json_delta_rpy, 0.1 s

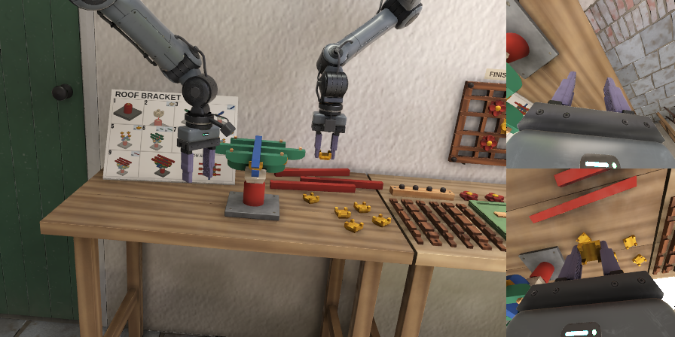R 260 -176 148, 0 0 -100, -60 -80 0, 36. L 251 249 141, 0 0 -100, -21 98 0, 53. Base. Camera -670 707 508, 79 -53 -32, -54 -84 7

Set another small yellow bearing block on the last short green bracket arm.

{"right": {"position": {"x": 5.5, "y": 18.5, "z": 13.9}, "rotation": {"roll": 0.1, "pitch": -0.1, "yaw": 0.2}, "grip": 0.00}}
